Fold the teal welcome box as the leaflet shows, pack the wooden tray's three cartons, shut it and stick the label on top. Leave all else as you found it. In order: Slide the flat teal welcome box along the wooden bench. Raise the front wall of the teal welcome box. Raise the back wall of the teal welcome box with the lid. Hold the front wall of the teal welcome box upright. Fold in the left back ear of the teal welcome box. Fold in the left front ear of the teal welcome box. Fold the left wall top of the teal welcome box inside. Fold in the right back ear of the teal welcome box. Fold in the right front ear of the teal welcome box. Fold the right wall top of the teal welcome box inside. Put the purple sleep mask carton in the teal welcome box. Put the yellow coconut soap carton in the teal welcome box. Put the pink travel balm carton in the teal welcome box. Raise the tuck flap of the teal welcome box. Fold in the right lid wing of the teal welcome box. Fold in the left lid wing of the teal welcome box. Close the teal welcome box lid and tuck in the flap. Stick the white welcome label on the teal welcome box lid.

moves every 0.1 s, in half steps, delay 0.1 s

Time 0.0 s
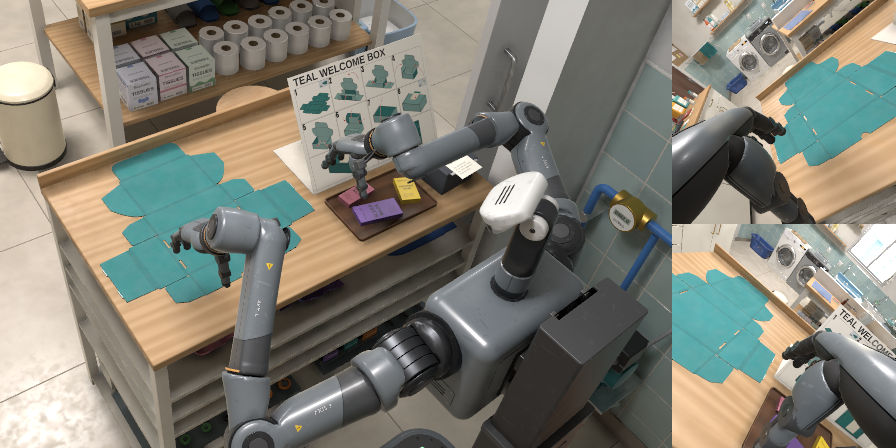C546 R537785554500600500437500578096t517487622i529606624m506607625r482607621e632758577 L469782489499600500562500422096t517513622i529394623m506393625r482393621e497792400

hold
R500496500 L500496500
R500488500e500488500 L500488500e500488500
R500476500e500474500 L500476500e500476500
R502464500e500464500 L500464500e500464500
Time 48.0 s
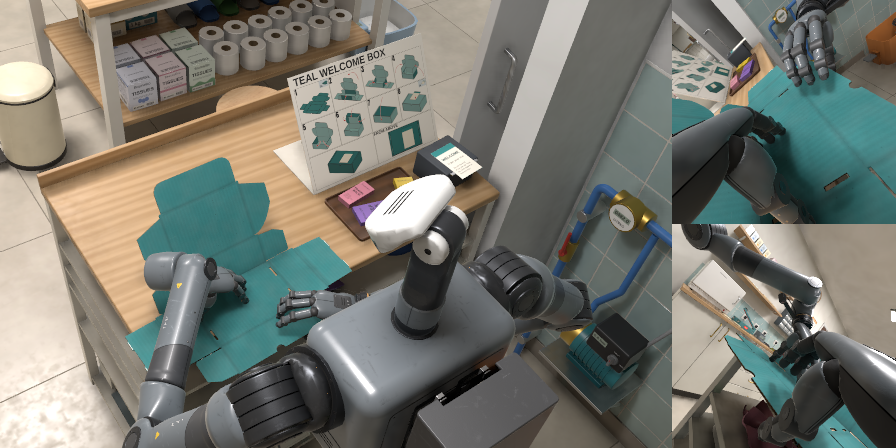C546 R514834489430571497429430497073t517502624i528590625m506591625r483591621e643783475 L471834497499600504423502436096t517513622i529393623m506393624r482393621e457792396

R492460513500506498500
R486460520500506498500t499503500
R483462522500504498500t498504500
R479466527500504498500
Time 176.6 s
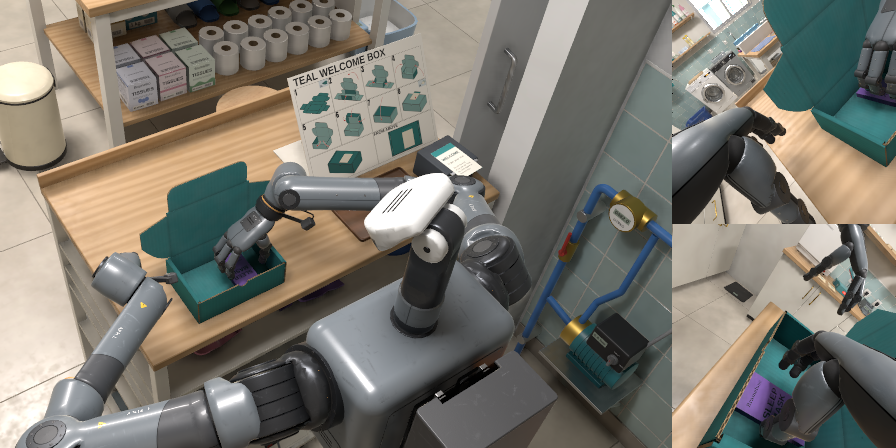C546 R485820519498600499416497445065t517505624i527587624m506587625r484587621e591760519 L431806485505600506532504405096t517513622i529394624m506393625r482393621e432748370

R560434527503510496500t500501500e560452511
R580456545504514498500
R587478554502516500500
R590490559502516500500
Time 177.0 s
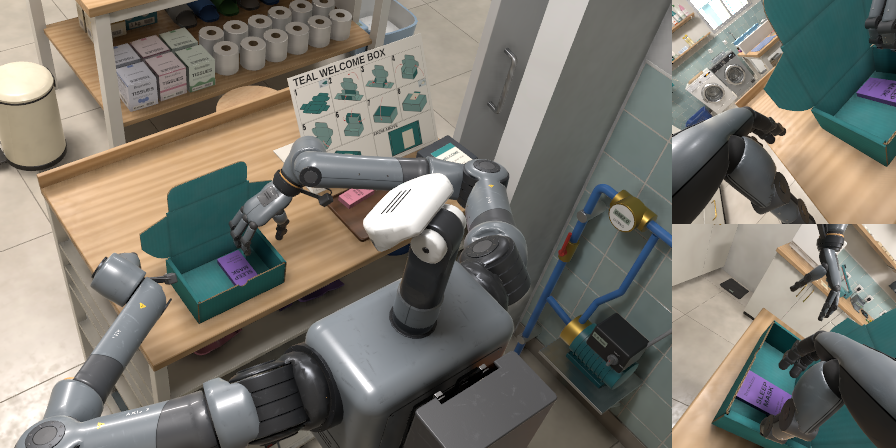C546 R495806525499600501413500451065t517506624i527587624m506587625r484587621e603751521 L431806485506600506532504405096t517513622i529394624m506393625r482393621e432748369

R588494560502514500500
R588498560502514500500
R588498560502514500500
R588500560502512500500e552470480
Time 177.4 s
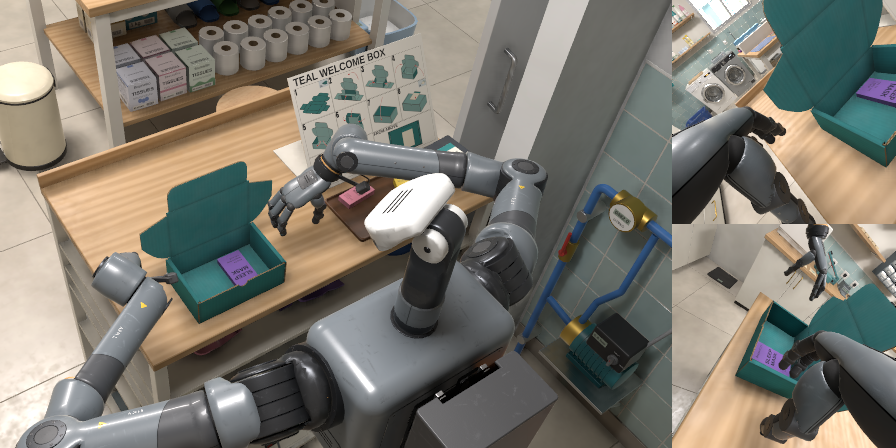C546 R515805538499600503408500461064t517506624i527587624m506587625r484587621e619746517 L431806485505600506532504405096t517513622i529394624m506393625r482393621e432748370

R588500562502510500500e544470480
R586502564502510500500e542472479
R586506564500510500500t500501500r500499500
R585506566500510500500
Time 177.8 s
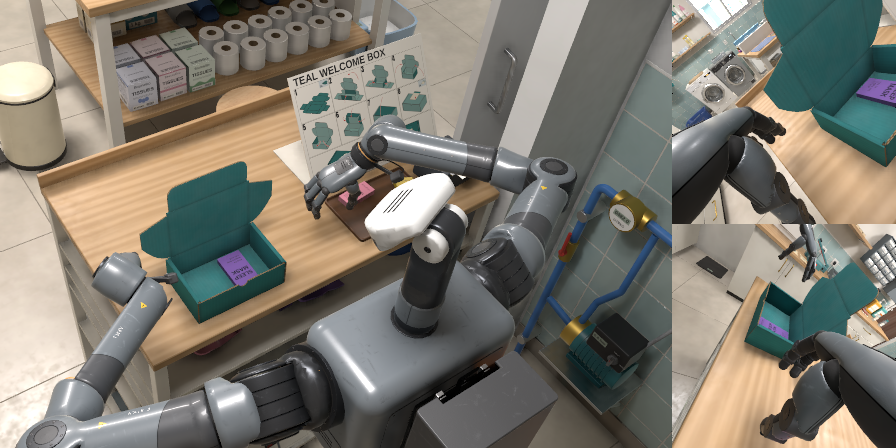C546 R531805550499600504405500468064t517506624i527587624m506587625r484587621e630740513 L431806485505600506532504405096t517513622i529394624m506393625r482393621e432748370

R585508566502510500500i500499500
R583510566502508500500m500499500
R583512566502508500500r500499500
R581512569502508500500t500501500
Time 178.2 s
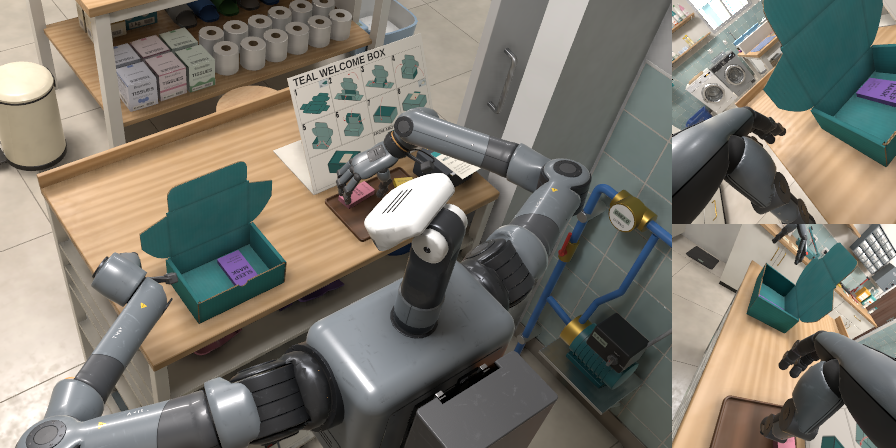C546 R551807566498600505403500476063t517507624i527586624m506587625r484587621e634739510 L431806485505600506532504405096t517513622i529394624m506393625r482393621e432748370

R581514569502508500500i500499500
R579516569502506500500e487512508
R579518569500506498500r500499500e476516515
R579518571t500501500m500499500e464522519
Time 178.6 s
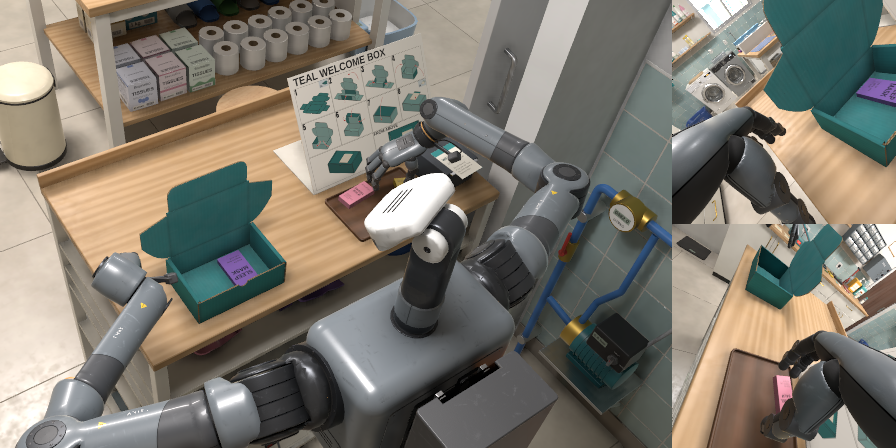C546 R569810581498600506402499481062t517507624i527585624m506586625r484586621e634741510 L431806485505600506532504405096t517513622i529394624m506393625r482393621e432748370

R573520566502504500500e459526523
R545512541
R516504514
R502498502
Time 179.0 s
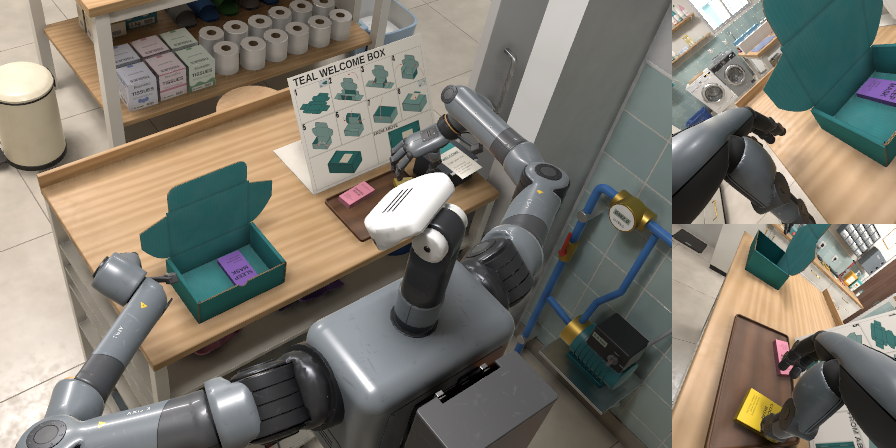C546 R583814593498600507401499483061t517508624i527585624m506585625r484585621e626745514 L431806485505600505532503405096t517513622i529394624m506393625r482393621e432748370

hold
R500504500
R503532506498498500500
R503560512496498502500
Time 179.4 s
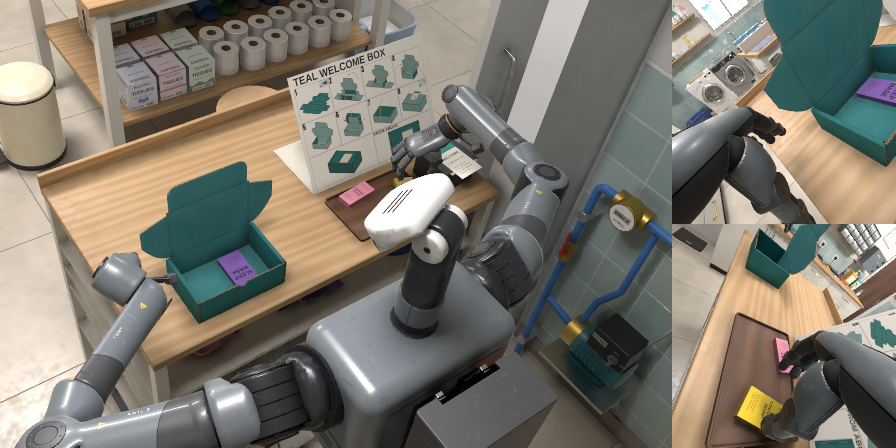C546 R583813594499600507401500484061t517508624i527585624m506585625r484585621e626746514 L431806485505600506532504405096t517513622i529394624m506393625r482393621e432748370

R503566510498498502500
R500556504
R500540500
R502530498500500500500
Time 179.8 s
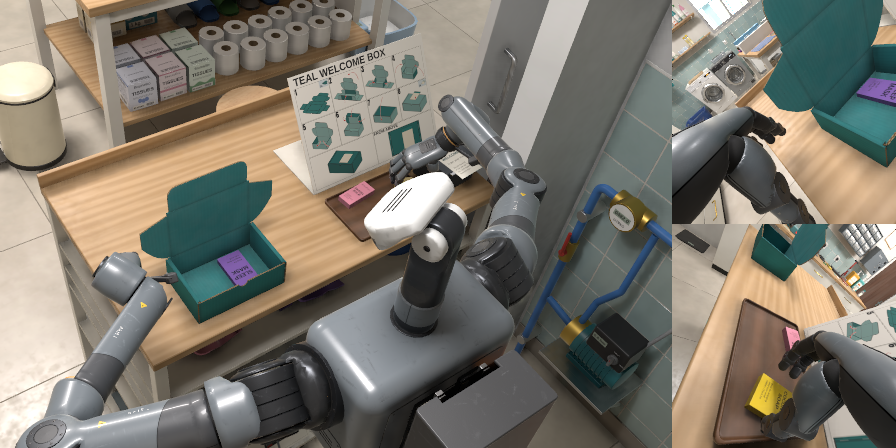C546 R583826595497600506402498482061t517508624i527585624m506585625r484585621e617753517 L431806485505600505532503405096t517513622i529394624m506393625r482393621e432748370

R502526500
R500526500
R498518502
hold
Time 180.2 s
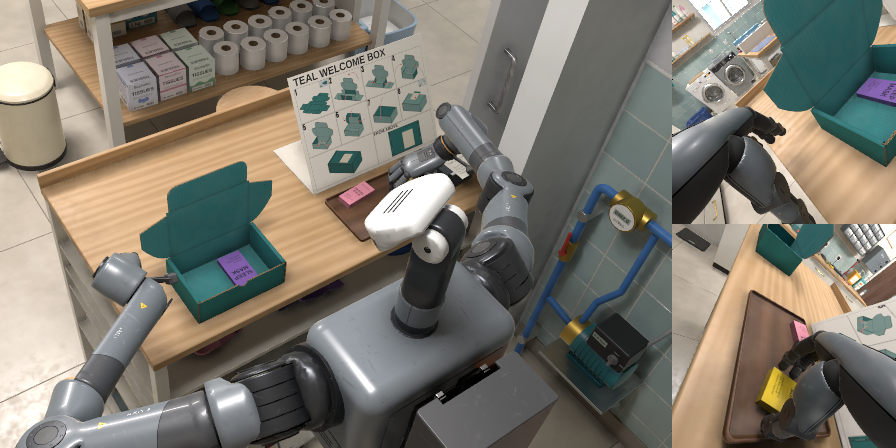C546 R583832595497600506402498482061t517508624i527585624m506585625r484585621e611755518 L431806485505600506532504405096t517513622i529394624m506393625r482393621e432748370

hold
R502498498t500503500i500497500m500497500r500497500
Rt500505500i499495500m500495500r500495500
Ri499495500m500495500
